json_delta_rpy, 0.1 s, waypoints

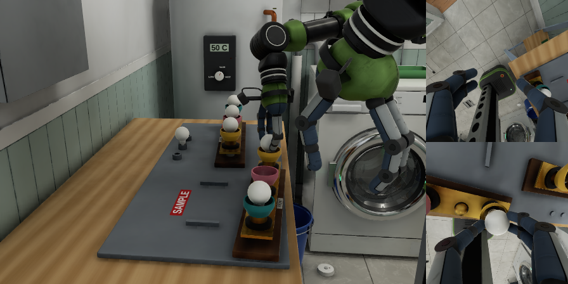R 364 -29 129, 6 -20 -98, 29 -93 21, 34, tips 0 -28 145, 12 24 147, -12 24 146. L 277 485 271, 0 0 -100, 81 -59 0, 67, tips 0 43 145, 12 -42 147, -12 -41 147. Base. Camera 373 971 470, 12 -94 -33, -99 -13 -1

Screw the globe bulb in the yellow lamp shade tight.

{"right": {"rotation": {"roll": 0.1, "pitch": -0.4, "yaw": -31.0}, "grip": 0.15, "thumb": {"thumb_x": 0.0, "thumb_y": 6.3, "thumb_z": -1.0}, "index": {"index_x": 0.0, "index_y": -5.9, "index_z": -1.4}, "middle": {"middle_x": 0.0, "middle_y": -6.0, "middle_z": -1.5}}, "left": {"position": {"x": 0.1, "y": -0.3, "z": -0.7}, "rotation": {"roll": 0.0, "pitch": 0.4, "yaw": -0.4}, "grip": 0.54, "thumb": {"thumb_x": 0.0, "thumb_y": 0.2, "thumb_z": 0.0}, "index": {"index_x": 0.0, "index_y": -0.3, "index_z": 0.0}, "middle": {"middle_x": 0.0, "middle_y": -0.3, "middle_z": 0.0}}, "base": {"forward": -0.1, "left": -0.2, "turn_left": 0.0}}
